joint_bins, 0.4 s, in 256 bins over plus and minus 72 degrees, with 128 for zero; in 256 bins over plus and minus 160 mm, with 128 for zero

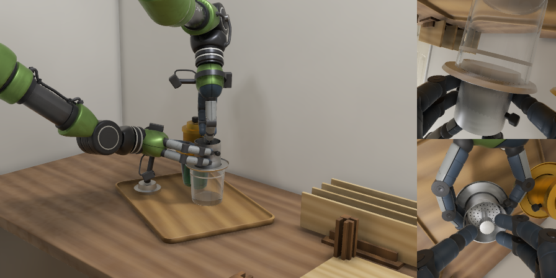R joints -23 41 36 -13 -107 -23, 601 -21 166, 8 8 -99, 69 71 11, 19, tips 0 -19 146, 12 18 146, -12 18 147. L joints -18 10 42 15 25 -102, 599 -14 115, 60 -78 -19, 77 63 -15, 53, tips 0 34 145, 12 -34 147, -12 -37 147. Torso joints 812. Base. Camera -383 -857 532, 73 62 -28, 65 -76 1

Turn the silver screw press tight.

125 114 153 102 155 51 40 128 128 128 128 128 128 128 128 128 128 128 128 128 128 128 77 128 128 128 128 128 128 128 128 128 128 128 128 128
